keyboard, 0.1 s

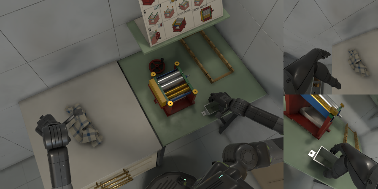R 364 1298 517, 1 100 0, -45 0 89, 66, tips 14 6 125, 24 87 126, 7 87 126, -10 40 66, -21 39 59. L -358 941 285, 0 100 0, 74 0 -67, 96, tips 15 12 123, 21 -106 124, 4 -106 125, -13 -107 122, -28 -104 102. Base. Camera 1329, -3 91 42, 100 3 0

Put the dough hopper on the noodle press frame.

-
